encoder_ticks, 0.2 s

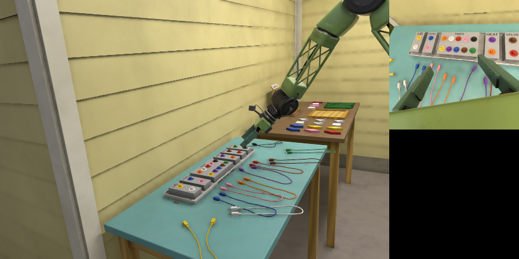R joints 5 29 120 123 21 37, 872 3 1001, 68 24 -69, 34 -94 0, 104. Torso joints 573. Base. Camera 367 1144 1400, 54 -80 -26, -84 -54 -8
2104,2372,3413,3450,2287,2468,104,573,0,0,2048

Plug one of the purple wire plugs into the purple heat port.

2104,2366,3409,3427,2280,2494,104,553,0,0,2048
